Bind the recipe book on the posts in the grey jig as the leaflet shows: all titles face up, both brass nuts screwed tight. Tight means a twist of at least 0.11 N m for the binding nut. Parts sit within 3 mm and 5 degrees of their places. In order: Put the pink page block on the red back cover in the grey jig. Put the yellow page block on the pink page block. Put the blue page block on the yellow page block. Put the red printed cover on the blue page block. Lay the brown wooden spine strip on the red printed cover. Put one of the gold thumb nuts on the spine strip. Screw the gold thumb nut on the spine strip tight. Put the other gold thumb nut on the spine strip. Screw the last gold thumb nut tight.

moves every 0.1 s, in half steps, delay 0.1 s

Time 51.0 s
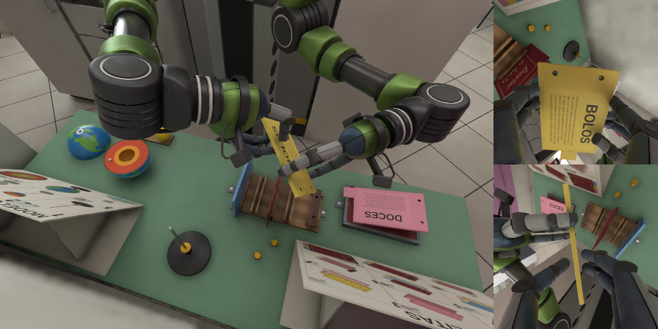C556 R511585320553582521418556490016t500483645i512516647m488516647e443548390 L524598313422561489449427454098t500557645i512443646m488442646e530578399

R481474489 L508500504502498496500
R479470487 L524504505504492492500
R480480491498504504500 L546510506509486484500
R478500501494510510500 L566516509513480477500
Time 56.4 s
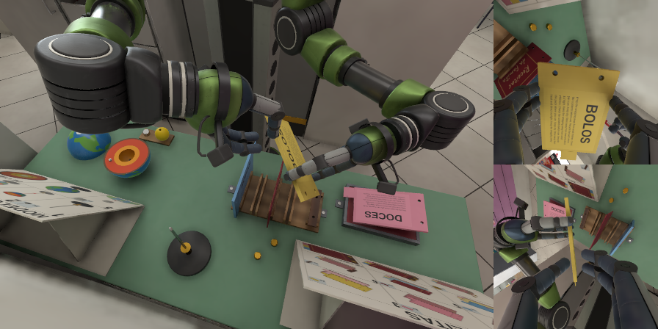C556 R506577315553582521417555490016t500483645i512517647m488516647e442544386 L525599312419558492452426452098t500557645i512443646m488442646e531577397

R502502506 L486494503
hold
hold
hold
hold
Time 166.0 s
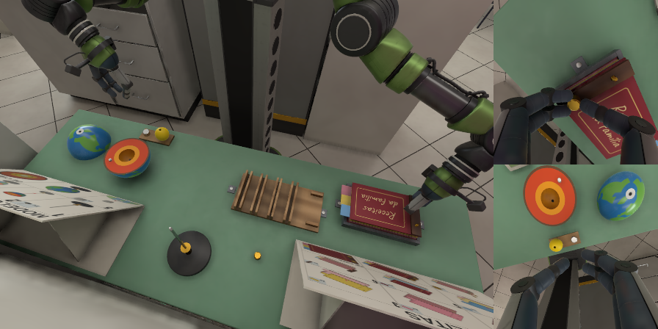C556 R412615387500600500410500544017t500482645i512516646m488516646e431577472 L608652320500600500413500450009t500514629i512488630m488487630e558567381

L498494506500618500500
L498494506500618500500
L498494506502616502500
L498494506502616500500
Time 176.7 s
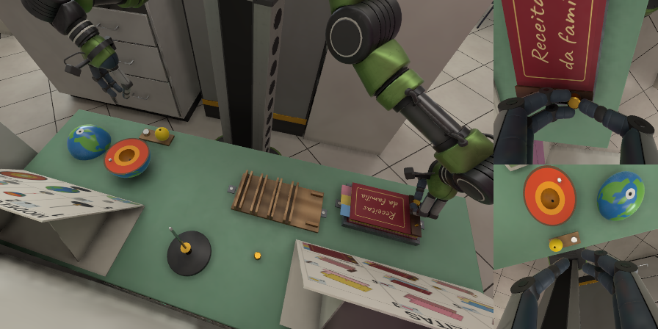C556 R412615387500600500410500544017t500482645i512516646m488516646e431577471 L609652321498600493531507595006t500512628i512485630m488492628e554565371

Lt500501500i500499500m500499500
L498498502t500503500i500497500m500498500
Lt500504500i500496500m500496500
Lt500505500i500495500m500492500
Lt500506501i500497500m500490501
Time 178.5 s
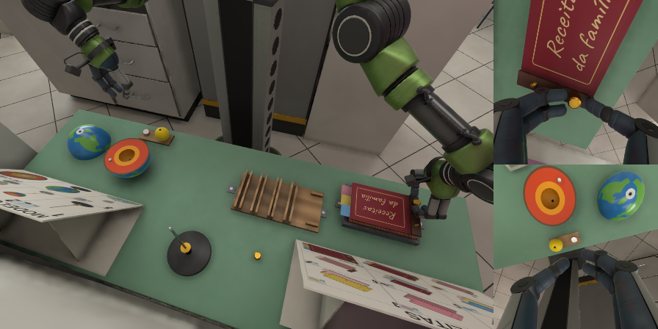C556 R412615387500600500410500544017t500482645i512516646m488516646e431577472 L608651321500600493499507600023t500521630i512480631m488481631e557563369

L500496504500472500500
hold
hold
hold
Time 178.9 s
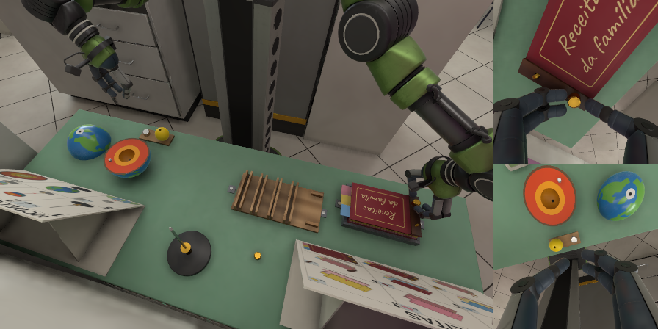C556 R412615387500600500410500544017t500482645i512516646m488516646e431577472 L608651321502600494480506598022t500520630i512480631m488481631e559562368

L496504500
L494508500t500495500i500505500m500504500
L494506500m500505500
Lt500495500i500505500m500505500
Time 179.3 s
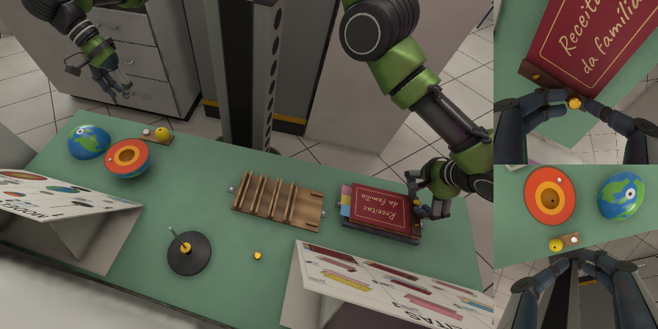C556 R412615387500600500410500544017t500482645i512516646m488516646e431577472 L608652321502600494480506598021t500519629i512481631m488482631e559561367

Lt500496501i500505500m500505500
Lt500496501i500505500m500500499
Lt500496501i500505500
Lt500501500i500505499m500499499
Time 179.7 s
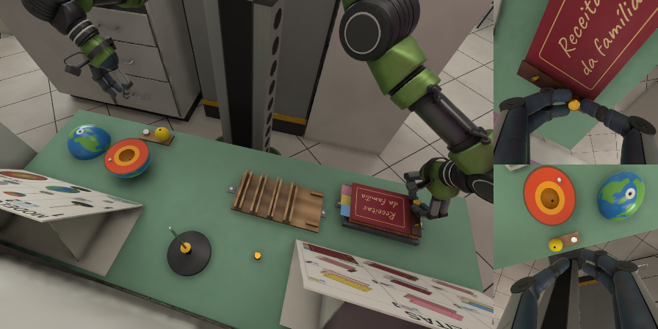C556 R412615387500600500410500544017t500482645i512516646m488516646e431577472 L608652321502600494480506598011t500514629i512486631m488486631e559561367

Lt500497498i500503498m500504499
Lt500491493i500507495m500510496
L498502502t500484489i500511492m500514493
Lt500483489i500511493m500514493
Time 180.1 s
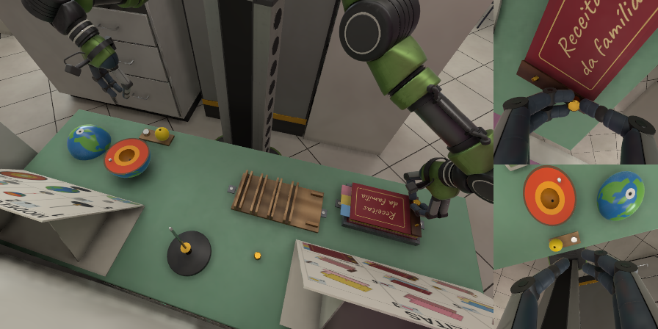C556 R412615387500600500410500544017t500482645i512516646m488516646e431577472 L607652321501600494480506598008t500513628i512490630m488486630e559561367

L498502502498502500500t500484490i500510495
L498502502500506500500i500508496
L498504502500518500500m500514493
L498504502500530500500
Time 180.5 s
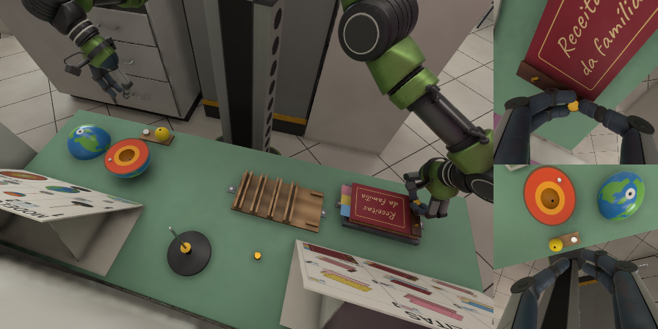C556 R412615387500600500410500544017t500482645i512516646m488516646e431577472 L608652321502600493481507598005t500512627i512492629m488486630e559561368

L498504502500538500500
L498504502502542502500
L498504502502544502500
L498504502502544500500
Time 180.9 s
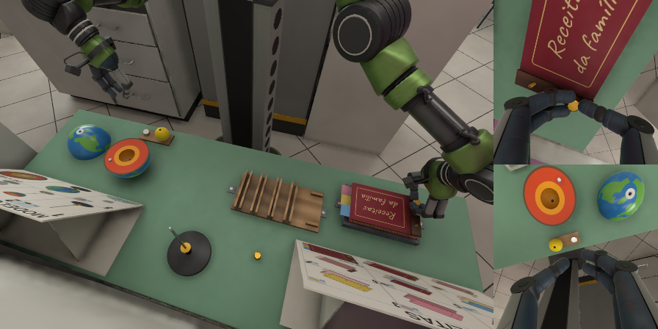C556 R412615387500600500410500544017t500482645i512516646m488516646e431577472 L608652321501600493497507600005t500511627i512491629m488486630e557563369

L498504502500544500500
L498504502500544500500
L498506502500544500500
L496504502502546500500
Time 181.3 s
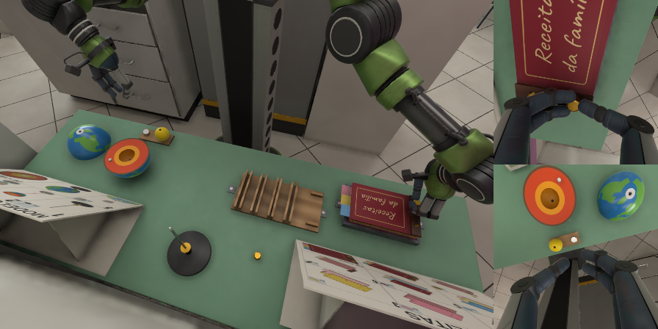C556 R412615387500600500410500544017t500482645i512516646m488516646e431577472 L608652321499600493523507597005t500511627i512491629m488486630e554565371

L496504502502546500500
L496506502502544500500
L496506502502544500500
L496506502502542500500
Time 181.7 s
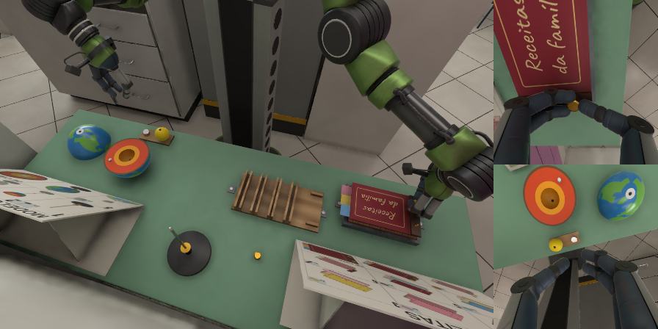C556 R412615387500600500410500544017t500482645i512516646m488516646e431577471 L608652321497600493547507588005t500511627i512491629m488486630e551567374

L496506502502532500500
L496506502502520502500
hold
L496506502502506500500
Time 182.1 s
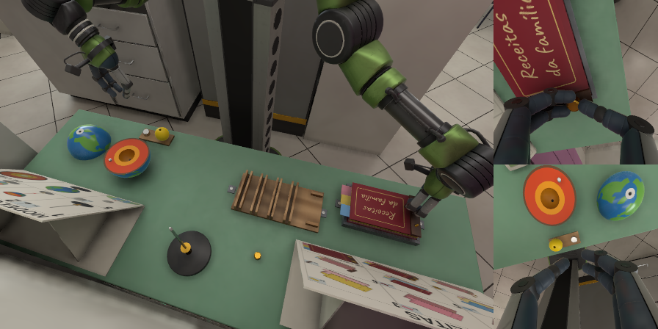C556 R412615387500600500410500544017t500482645i512516646m488516646e431577471 L608652321496600494565507575005t500511627i512491629m488486630e549569376

hold
hold
L496502502t500489493i500507497m500511494
L498500500t500496498i500502499m500504498
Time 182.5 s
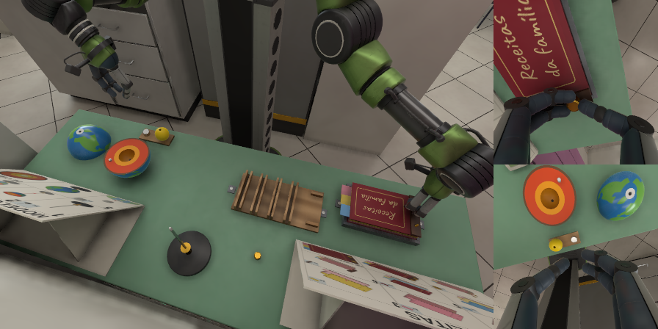C556 R412615387500600500410500544017t500482645i512516646m488516646e431577472 L608652321496600494566507574005t500511627i512491629m488486630e549569376

L498498500t500501500i500499500m500499500
Lt500502500i500498500m500498500
L498500500500502500500t500503500i500497500m500496500
Lt500504500i500496500m500495500
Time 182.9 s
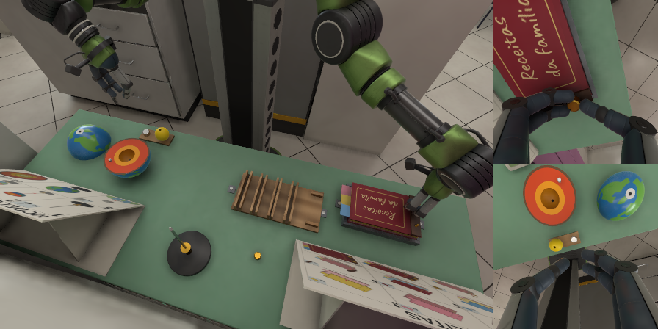C556 R412615387500600500410500544017t500482645i512516646m488516646e431577472 L608652321496600495567506574009t500514628i512489629m488485630e549569376

Lt500506501i500492501m500495500
Lt500507502m500498500
Lt500507502i500495501
L500498504t500506503i500498501m500500501
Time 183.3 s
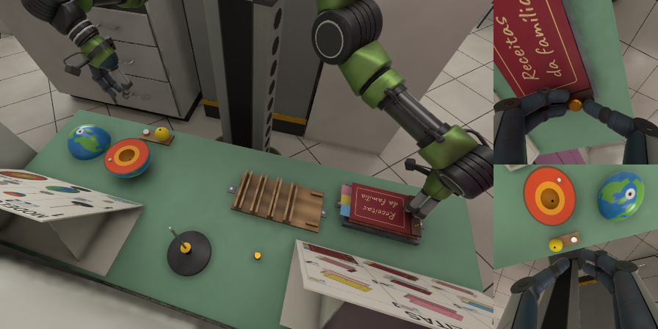C556 R412615387500600500410500544017t500482645i512516646m488516646e431577472 L608652320496600495567506574019t500518627i512482630m488481630e549569376

L500496504t500506503
L500494506500498500500t500505503
L498496504500486500500
L498498504500472500500t500502502
